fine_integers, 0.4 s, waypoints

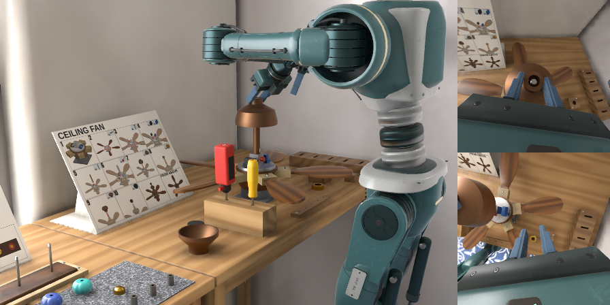R 444 -300 1101, 32 14 -94, 42 -91 0, 24. L 472 -105 1096, 69 -25 -68, -35 -94 0, 39. Base. Camera -469 1431 1358, 55 -80 -23, -83 -56 -1
44445,-29981,110088,-29507,-6449,-5309,2437,47230,-10541,109614,27151,-4859,11884,3880,0,0,0

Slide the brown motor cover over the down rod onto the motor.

44455,-29959,110074,-29506,-6450,-5312,2437,47212,-10510,101981,27162,-4862,11875,2935,-1,0,0
